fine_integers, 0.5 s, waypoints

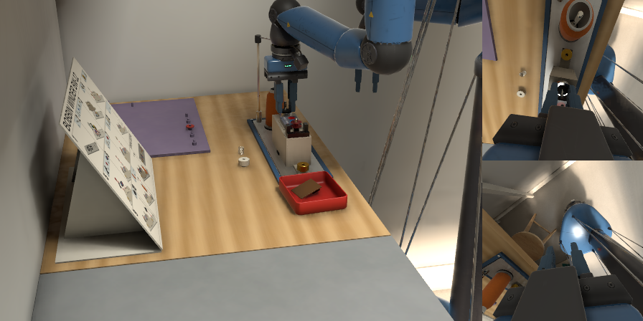R 258 -186 912, 0 0 -100, -94 -34 0, 33. L 361 82 925, 0 0 -100, -77 -64 0, 21. Base. Camera -351 1471 1480, 47 -78 -41, -86 -51 -3
25764,-18563,91154,25705,-18035,22,3277,36120,8152,92521,28464,-13275,30,2089,0,0,0

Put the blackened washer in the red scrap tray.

25766,-18556,91157,25705,-18035,22,3277,36124,8158,94578,28455,-13270,58,1607,6,-7,-3
